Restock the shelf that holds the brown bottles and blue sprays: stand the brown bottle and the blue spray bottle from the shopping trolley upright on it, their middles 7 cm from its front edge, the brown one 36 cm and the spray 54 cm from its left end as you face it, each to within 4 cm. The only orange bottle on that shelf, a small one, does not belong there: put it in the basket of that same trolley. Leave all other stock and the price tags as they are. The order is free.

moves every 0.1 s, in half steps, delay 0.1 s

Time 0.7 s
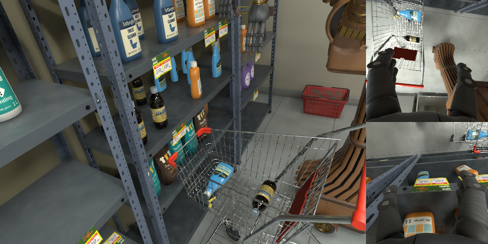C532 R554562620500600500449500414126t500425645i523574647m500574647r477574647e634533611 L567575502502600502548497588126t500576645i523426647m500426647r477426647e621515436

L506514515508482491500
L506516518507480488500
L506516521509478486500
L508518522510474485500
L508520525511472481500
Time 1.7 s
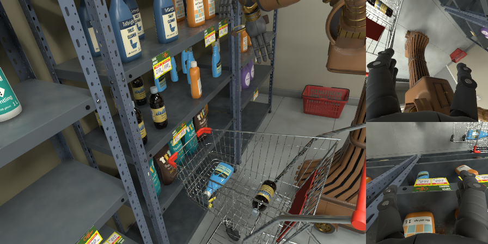C532 R554562620500600500449500414126t500425645i523574647m500574647r477574647e634533611 L571584515528592527492474596126t500576645i523426647m500426647r477426647e612522436

L509520533507454464500
L507520532505452460500
L504518532505452457500
L501516533503450453500
L500516531501448449500
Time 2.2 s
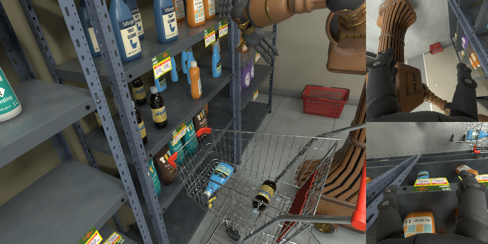C532 R554562620500600500449500414126t500425645i523574647m500574647r477574647e634533611 L573589525544576548443483580126t500576645i523426647m500426647r477426647e606530436

L497516531499448445500
L492516528496450442500
L489516525495450438500
L485518524494448435500
L480520520494450432500
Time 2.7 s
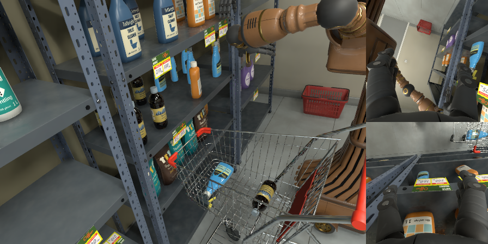C532 R554562620500600500449500414126t500425645i523574647m500574647r477574647e634533611 L571594534550551570414528542126t500576645i523426647m500426647r477426647e601539435

L477520515492450428500
L473522511492452425500
L468526507492454423500
L466530503493456421500
L463534498494456420500
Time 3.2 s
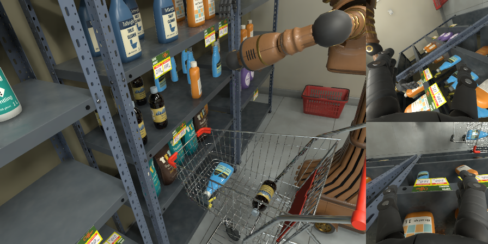C532 R554562620500600500449500414126t500425645i523574647m500574647r477574647e634533611 L563600537540524589445584503126t500576645i523426647m500426647r477426647e599551433

L460538492493458418500
L459542487494460417500
L460548479497460417500
L461552475500462416500
L460556469503464416500
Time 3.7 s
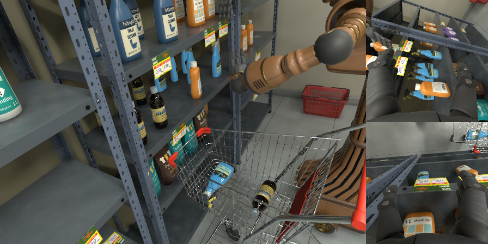C532 R554562620500600500449500414126t500425645i523574647m500574647r477574647e634533611 L551611534513505599524597492126t500576645i523426647m500426647r477426647e601563430

L463560464504464417500e515532489
L467564459504464420500e524544484
L470566454507466423500e523536485
L474568450510466422500e520528488
L478570448510466425500
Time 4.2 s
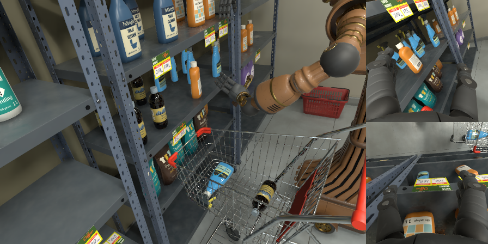C532 R554562620500600500449500414126t500425645i523574647m500574647r477574647e634533611 L541629522482501598585551515126t500576645i523426647m500426647r477426647e606572427

R502498501 L483570446512468429500
L487570444514468431500
L492570441516468435500
L496568439516468440500
L500564440516468443500
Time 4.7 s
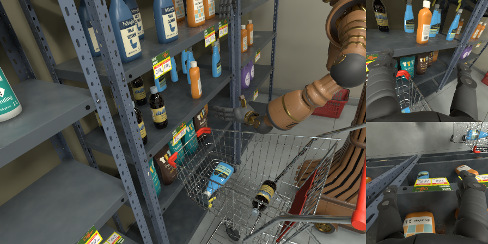C532 R554562620500600500449500414126t500425645i523574647m500574647r477574647e635532611 L537648506455510589588486546126t500576645i523426647m500426647r477426647e613580423

L505562441515470448500
L509560442516470450500
L512556445514472455500
L512552448513474459500
L513546451515474463500
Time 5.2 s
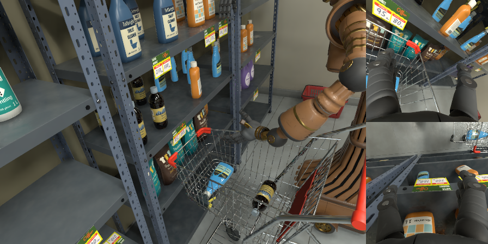C532 R554562620500600500449500414126t500425645i523574647m500574647r477574647e635532611 L539665490439522576555442560126t500576645i523426647m500426647r477426647e618583421

L514542455514476468500
L515538458512478471500
L515532463511480475500
L514528468508484478500
L513522472507486482500
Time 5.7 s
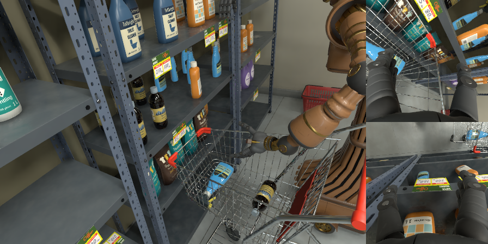C532 R554562620500600500449500414126t500425645i523574647m500574647r477574647e635532611 L543676478432532566522423560126t500576645i523426647m500426647r477426647e624585419

L511518478506488487500
L509514484505490488500
L505508488504494493500
hold
hold
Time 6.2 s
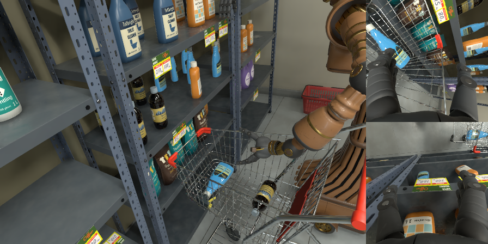C532 R554562620500600500449500414126t500425645i523574647m500574647r477574647e635532611 L545680473430536562508419558126t500576645i523426647m500426647r477426647e625585419

L504512498496496492500t500498500i500502500m500502500r500502500
L508528496494492485500t500490500i500510500m500510500r500510500
L512536495494490479500t500488500i500512500m500512500r500512500
L515542492492488475500t500489500i500511500m500511500r500511500
L517548489490488471500t500492500i500504500m500504500r500504500
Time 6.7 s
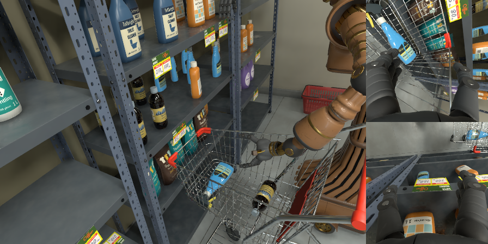C532 R554562620500600500449500414126t500425645i523574647m500574647r477574647e635532611 L547687472432547556495421561112t500566645i523436647m500436647r477436647e626586418

L519552487490486468500t500494500i500504500m500504500r500504500
L520550485489486467500t500499500i500501500m500501500r500501500
L520548485489486467500t500493502i500507501m500507501r500507501
L521548484489486467500t500499500i500503500m500503500r500503500
L523546482489486467500i500501500m500501500r500501500
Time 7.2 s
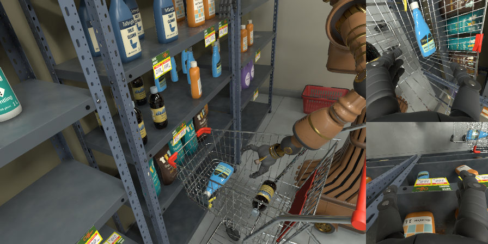C532 R554562620500600500449500414126t500425645i523574647m500574647r477574647e635532611 L552701468443571541464433565099t500559646i523442647m500442647r477442647e629590418

L522542480489486467500t500487500i500506500m500506500r500506500
L524538478490486468500t500500498i500499499m500500499r500500499
L525534477490488468500t500494500i500504500m500504500r500504500
L524532478490488468500t500506499i500497500m500497500r500497500
L526532478491486467500i500498500
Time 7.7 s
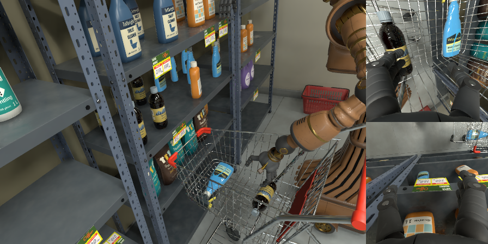C532 R554562620500600500449500414126t500425645i523574647m500574647r477574647e635532611 L559713462464589528438455564091t500554646i523445647m500446647r477446647e632596420

L526532475491486467500m500497500r500497500
L525530477490488468500
L525526479492490469500
L521522484495490475500
L516516487495492481500
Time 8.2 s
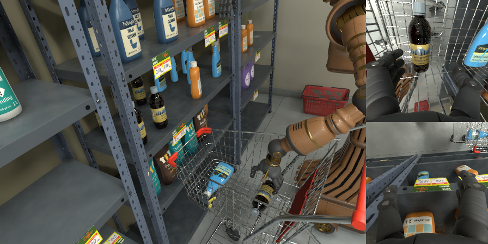C532 R554562620500600500449500414126t500425645i523574647m500574647r477574647e635532611 L567721455489598518421480558098t500559645i523443647m500443647r477443647e634606423

L509508492496496489500
hold
hold
L502500501
L500502500
L499514502
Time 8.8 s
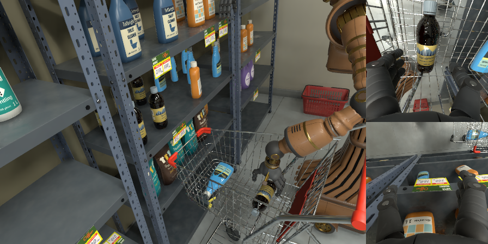C532 R554562620500600500449500414126t500425645i523574647m500574647r477574647e635532611 L569723454495599516418487556098t500559645i523443647m500443647r477443647e634610425

L499530502
L499546504
L502556504501500498500
L500560506503500500500
L498556506
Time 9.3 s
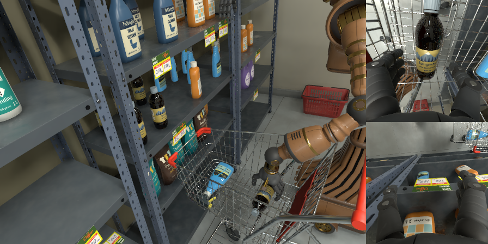C532 R554562620500600500449500414126t500425645i523574647m500574647r477574647e635532611 L568733455496599517418487556098t500559645i523443647m500443647r477443647e637622433

L498548506500500500500
L499540507
L500532506
L500522503500500500500
L500510500
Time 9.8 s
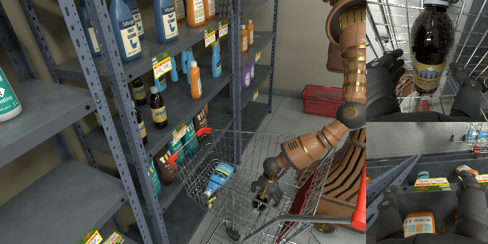C532 R554562620500600500449500414126t500425645i523574647m500574647r477574647e635532611 L568746457496598518419486556098t500559645i523443647m500443647r477443647e636633444

hold
L500500500
hold
Lt500495500i500503500m500503500r500503500
Lt500487500i500511500m500511500r500511500
Li500511500
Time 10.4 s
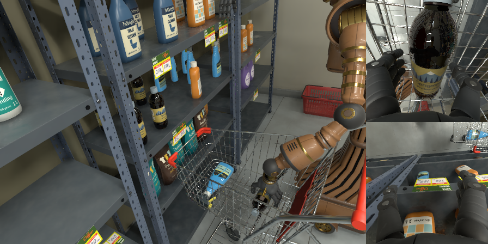C532 R554562620500600500449500414126t500425645i523574647m500574647r477574647e635532611 L568747457496598518419487556095t500557645i523445647m500444647r477444647e635634445

Li500511500m500511500r500511500
Li500511500m500511500r500511500
Lt500497500i500512500m500511500r500511500
Lt500495500i500512500m500511500r500511500
Lt500493500i500512500m500512500r500512500
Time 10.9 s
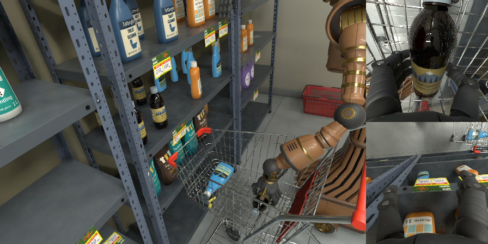C532 R554562620500600500449500414126t500425645i523574647m500574647r477574647e635532611 L568747457496598518419487556067t500546645i523462647m500461647r477461647e636634445

Lt500491500i500500499m500505500r500500499
Lt500497499i500502499m500502499r500502499
Lt500484498i500508498m500507498r500508498
Lt500474495i500516497m500515497r500516497
L500496500t500471494i500517497m500517497r500517497
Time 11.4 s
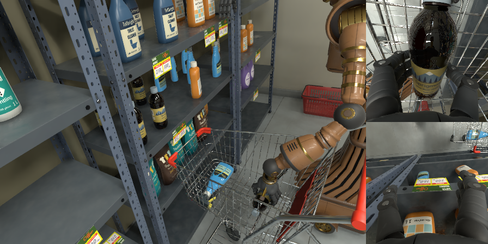C532 R554562620500600500449500414126t500425645i523574647m500574647r477574647e635532611 L568747457496598518419487556061t500544645i523465646m500465647r477464646e636634445

L500484500t500469493i500519496m500519496r500520496
L500470500i500519496
L500456500
L500446500i500518496m500518496
L496442499500502503500
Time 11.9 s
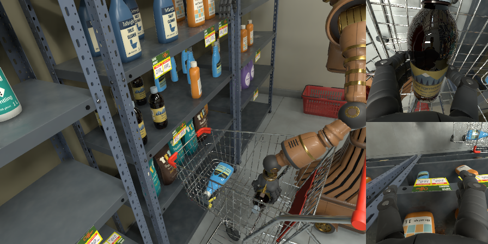C532 R554562620500600500449500414126t500425645i523574647m500574647r477574647e635532611 L568741457496598517419487556055t500540645i523468646m500467646r477466646e637630441

L489444501499504504500
L481452505498506506500
L476460506496506507500
L483474504498504506500
hold
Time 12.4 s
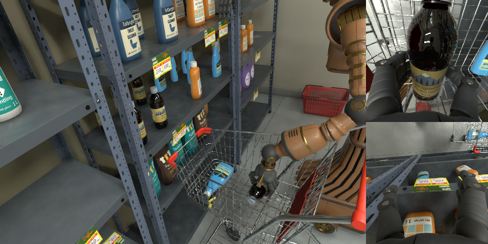C532 R554562620500600500449500414126t500425645i523574647m500574647r477574647e635532611 L563729457492598516422484560056t500541645i523468646m500467646r477466646e636620432

hold
hold
L482482503498504506500
L461468509494510510500
L446458517491514516500
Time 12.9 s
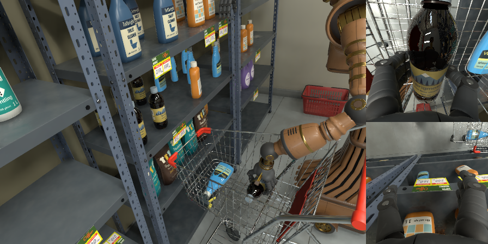C532 R554562620500600500449500414126t500425645i523574647m500574647r477574647e635532611 L560726458489598515424482562056t500541645i523468646m500467647r477466646e635619431

L438452524490516521500
L432444532488520524500
L428442539488522527500
L427440546488520529500
L430440549488520529500
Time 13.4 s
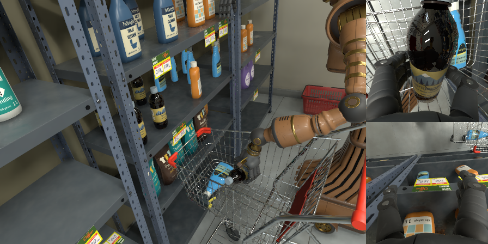C532 R554562620500600500449500414126t500425645i523574647m500574647r477574647e635532611 L541713466470595508441475577056t500541645i523468646m500467647r477466646e630617432

L435438550488520529500
L439438548487518531500
L446436549487518531500
L453434550488518529500
L456432549487516531500
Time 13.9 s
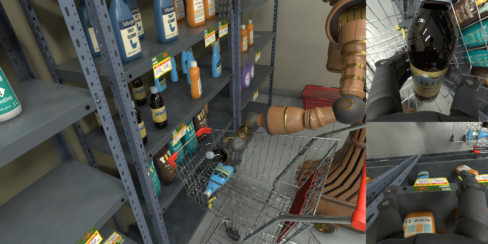C532 R554562620500600500449500414126t500425645i523574647m500574647r477574647e635532611 L524697479446584505464472589056t500541645i523468646m500467647r477466646e627621436

L457428548487516531500
L460426547489516532500
L462426549489514532500
L464426549489514532500
L467422545489514532500
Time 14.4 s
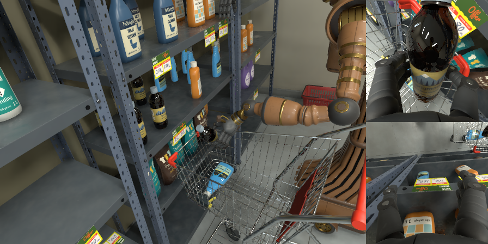C532 R554562620500600500449500414126t500425645i523574647m500574647r477574647e635532611 L511677492424565505485475596056t500541645i523468646m500467647r477466646e626625440

L471422544489514532500
L474420543489512535500
L475422542489512535500
L477422543489512532500
L478422544489512532500
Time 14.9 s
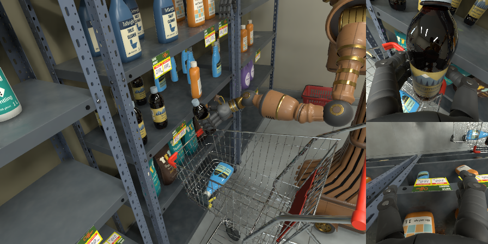C532 R554562620500600500449500414126t500425645i523574647m500574647r477574647e635532611 L503656504408539510504485599056t500541645i523468646m500467647r477466646e625630446

L480422543489512532500
L482428540490512531500
L486436535491510526500
L492448528493508520500
L496458520494506516500
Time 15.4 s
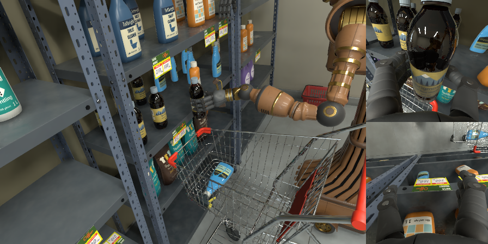C532 R554562620500600500449500414126t500425645i523574647m500574647r477574647e635532611 L497637516402514517517498599056t500541645i523468646m500467646r477466646e623635453

L500474513
L502490504500500503500
hold
hold
hold
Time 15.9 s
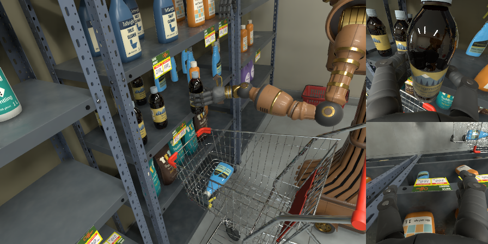C532 R554562620500600500449500414126t500425645i523574647m500574647r477574647e635532611 L496633518402509518519501598056t500541645i523468646m500467646r477466646e622636455

hold
R503498500 L503494500
hold
hold
L503496500
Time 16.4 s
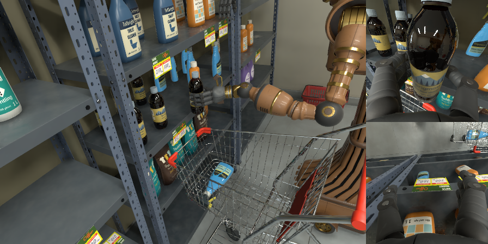C532 R554562620500600500449500414126t500425645i523574647m500574647r477574647e635532611 L497633518402509518519501598056t500541645i523468646m500467646r477466646e622635455

hold
hold
L488496508
L472498515
L458498522
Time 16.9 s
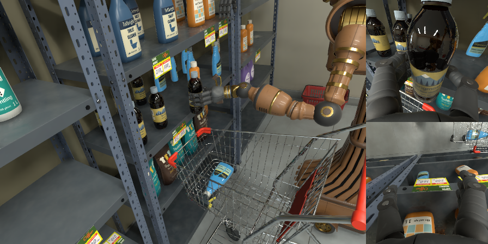C532 R554562620500600500449500414126t500425645i523574647m500574647r477574647e635532611 L495633519402509518519501598056t500541645i523468646m500467646r477466646e621636456

L451498524
L447498523
L448498522
L452498520
L458498519
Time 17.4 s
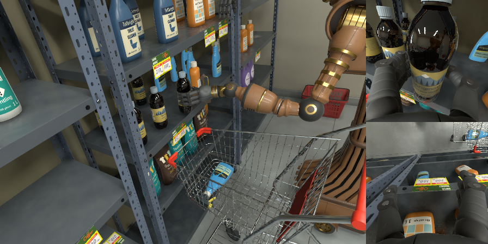C532 R554562620500600500449500414126t500425645i523574647m500574647r477574647e635532611 L480634525402509518519501598056t500541645i523468646m500467646r477466646e613639472

L462498518
L467500514
L473502511
L477506509
L485510506
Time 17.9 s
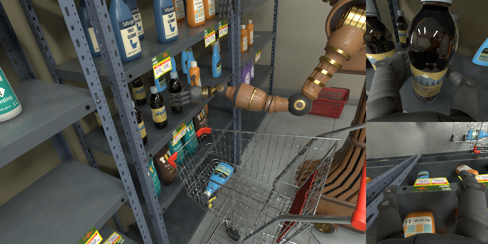C532 R554562620500600500449500414126t500425645i523574647m500574647r477574647e635532611 L470635529402509518519501598056t500541645i523468646m500467646r477466646e606638483

Re497508500 L495512503
L500510503
L503506500
L503500500
hold
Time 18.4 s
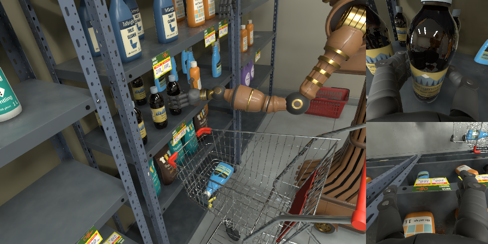C532 R554562620500600500449500414126t500425645i523574647m500574647r477574647e635533611 L468639530402509518519501598056t500541645i523468646m500467646r477466646e605638486

hold
hold
L503498500t500485498i500509499m500509499r500509499
L506498500t500501500i500501500m500501500r500501500
Lt500501500i500499500m500499500r500499500
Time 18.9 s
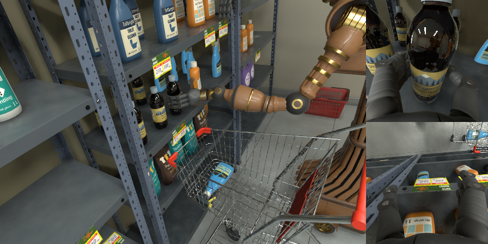C532 R554562620500600500449500414126t500425645i523574647m500574647r477574647e635533611 L468639530402509519519501598057t500541645i523467647m500467647r477466647e605638486

Lt500502500i500497500m500497500r500497500
Lt500502500i500496500m500496500r500496500
L504498498t500507500i500488500m500489500r500490500
L515498497t500517500i500478500m500482500r500483500
L528500495i500482500m500483500r500484500
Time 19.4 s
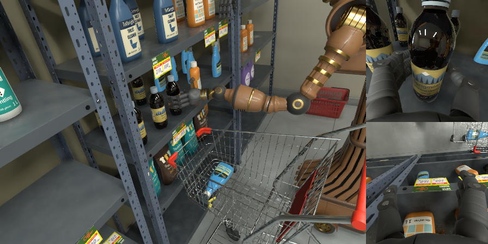C532 R554562620500600500449500414126t500425645i523574647m500574647r477574647e635533611 L469638530402509518519501598070t500547645i523460647m500459647r477459647e605639485

L540500489t500508500
L550498487i500497499
L558498486
L566496487t500499500
L564498496
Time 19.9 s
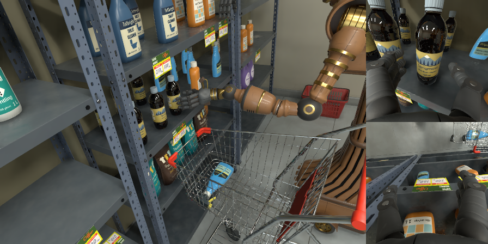C532 R554562620500600500449500414126t500425645i523574647m500574647r477574647e634533611 L482638527402509518519501598094t500557645i523445646m500445647r477446647e613641476

L559498508499502502500
L555498525500504503500
L552498544502504504500
L555498559502504504500
L560498569500504506500
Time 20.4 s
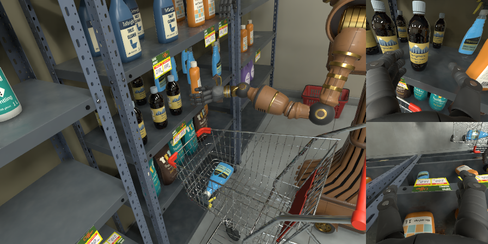C532 R554562620500600500449500414126t500425645i523574647m500574647r477574647e635533611 L498638533402507521521501598094t500557645i523445646m500445647r477445647e624645472

L565498572500504506500
L566498574502506504500
L564496577502506504500
L558494577502506504500
L552496572502506504500
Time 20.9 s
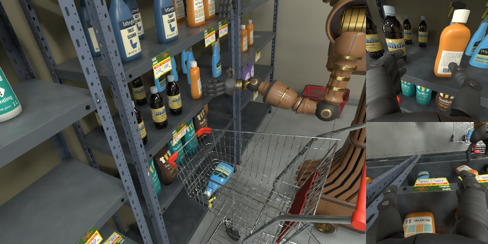C532 R554562620500600500449500414126t500425645i523574647m500574647r477574647e634533611 L516637554403503525525501597094t500557645i523445646m500445647r477445647e640654491

L548498561502504504500
L540500549502504504500
L529498537
L515500520
hold
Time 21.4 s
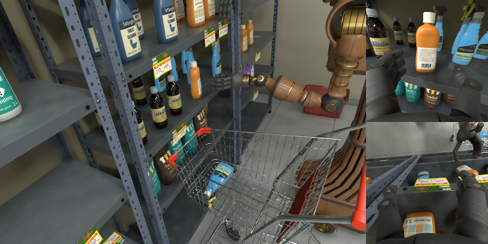C532 R555562620500600500449500414126t500425645i523574647m500574647r477574647e634533611 L526636568404500528528500596094t500557645i523445646m500445647r477445647e654656509

hold
hold
hold
hold
L485500506t500508500i500492500m500492500r500491500
L465502510500498500500t500509500i500491500m500491500
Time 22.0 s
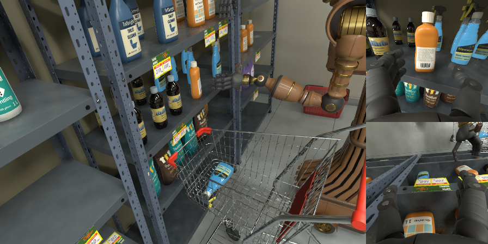C532 R554562620500600500449500414126t500425645i523574647m500574647r477574647e634533611 L526637568404500528528500596094t500557645i523445646m500445647r477445647e655656510

L446504512
L433506514500496500500
L431504517500496500500
L435504518501496498500
L445504516501496498500
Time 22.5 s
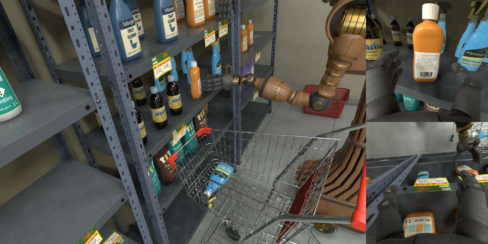C532 R554562620500600500449500414126t500425645i523574647m500574647r477574647e634533611 L511638572403499526526500597111t500565645i523436646m500437647r477437647e640654513

L456502512500496500500
L467502509
L475502505
L487500503
hold
